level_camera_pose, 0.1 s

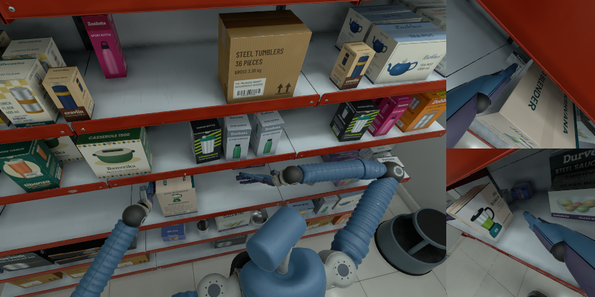R 138 1020 571, -69 47 -55, -41 37 83, 31, tips 62 120 83, 27 160 111, 4 172 117, -18 159 117. L -215 985 587, 78 27 57, 62 -51 -60, 31, tips 62 -120 84, 27 -161 111, 4 -172 118, -18 -163 113. Camera 1182, 2 77 64, 100 -3 0
R535755393431547445459537583031t500500500i500500500m500500500r500500500 L446746397578527557562449440031t500500500i500500500m500500500r500500500

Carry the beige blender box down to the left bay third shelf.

R532766398430544444452529583031t501500500m500500501r500504494 Lm500501500r501500500
